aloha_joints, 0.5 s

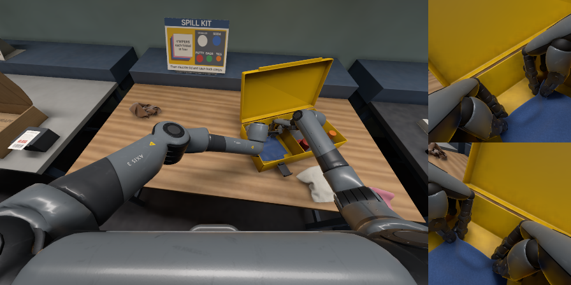R joints 20 37 -12 78 63 -63 -13, 612 -320 32, -14 24 -96, 93 36 -5, 2, tips 15 41 123, 24 54 126, 6 64 122, -14 43 57. L joints 72 -4 -100 54 39 -52 114, 585 -224 33, -1 -25 -97, -99 -13 4, 0, tips 16 -38 124, 24 -53 126, 6 -53 122, -14 -42 56. Torso joints 716. Base. Head 0 55. Camera 122 0 660, 57 0 -82, 0 -100 0
[1.263, -0.068, -1.750, 0.947, 0.678, -0.912, 1.997, 0.00, 0.016, -0.038, 0.124, 0.024, -0.053, 0.126, 0.006, -0.053, 0.122, -0.014, -0.042, 0.056, 0.352, 0.654, -0.202, 1.353, 1.097, -1.092, -0.232, 0.02, 0.015, 0.041, 0.123, 0.024, 0.054, 0.126, 0.006, 0.064, 0.122, -0.014, 0.043, 0.057, 0.716, 0.000, 0.000, 0.000, 0.001, 0.961]

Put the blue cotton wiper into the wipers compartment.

[1.257, -0.082, -1.763, 0.914, 0.655, -0.902, 2.003, 0.00, 0.019, -0.055, 0.118, 0.023, -0.039, 0.121, 0.006, -0.052, 0.121, -0.013, -0.042, 0.056, 0.356, 0.642, -0.198, 1.339, 1.099, -1.062, -0.254, 0.00, 0.019, 0.057, 0.117, 0.023, 0.039, 0.120, 0.006, 0.064, 0.122, -0.013, 0.042, 0.056, 0.716, 0.000, 0.000, 0.000, 0.001, 0.961]
